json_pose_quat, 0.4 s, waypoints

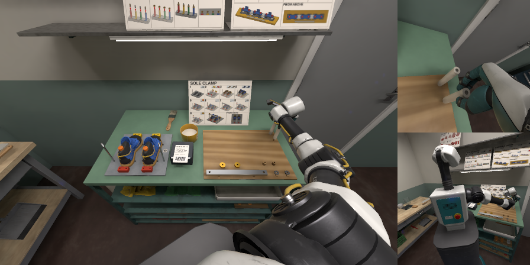R 368 -765 138, 0 0 -100, 35 -94 0, 12, tips 14 33 124, 24 59 126, 6 61 125, -10 42 57, -21 41 52. Base. Head -30 45. Camera 61 -49 709, 61 -35 -71, -50 -87 0
{"arm": {"position": [0.368, -0.765, 0.138], "rotation": [0.002, 0.984, 0.177, -0.001], "gripper": 0.012, "thumb": [0.014, 0.033, 0.124], "index": [0.024, 0.059, 0.126], "middle": [0.006, 0.061, 0.125], "ring": [-0.010, 0.042, 0.057], "little": [-0.021, 0.041, 0.052]}, "base": [0.000, 0.000, 0.000], "head": [-0.524, 0.785]}

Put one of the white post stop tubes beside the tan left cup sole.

{"arm": {"position": [0.422, -0.678, 0.178], "rotation": [-0.019, 0.962, 0.272, -0.014], "gripper": 0.000, "thumb": [0.017, 0.047, 0.119], "index": [0.022, 0.051, 0.123], "middle": [0.006, 0.056, 0.122], "ring": [-0.010, 0.043, 0.055], "little": [-0.021, 0.042, 0.051]}, "head": [-0.522, 0.784]}
